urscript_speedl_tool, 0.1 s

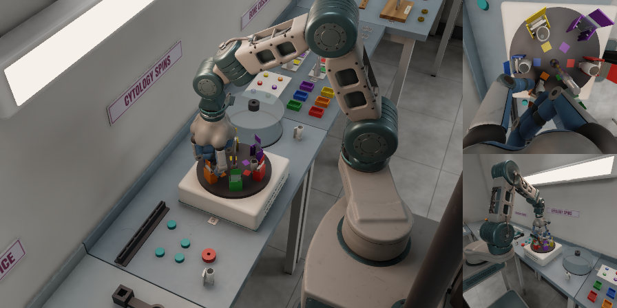R -52 916 916, -1 100 0, 34 0 -94, 34, tips 0 -26 158, -23 0 96, 0 27 157, 16 0 128. Base. Camera 1055, -1 69 72, 100 1 0

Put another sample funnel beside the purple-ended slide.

speedl(in_tool([0.000, 0.000, -0.050, 0.00, 0.00, 0.00]), a=5)
rq_move(200)
set_thumb([0.000, 0.000, 0.000])
set_index([0.000, 0.000, 0.000])
set_middle([0.000, 0.000, 0.000])
set_ring([0.000, 0.000, 0.000])
set_base([0.000, 0.000, 0.00])
